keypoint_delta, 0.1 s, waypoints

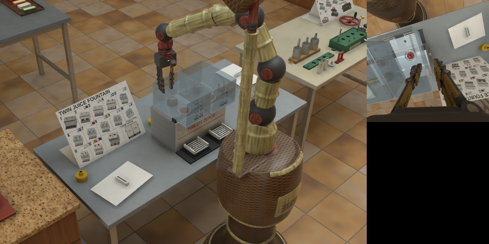R -69 1232 1892, 1 100 0, -87 1 -49, 36. Base. Camera 1616, 1 61 79, 100 -1 0

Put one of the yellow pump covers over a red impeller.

R435531453497501507496499490 B500501500
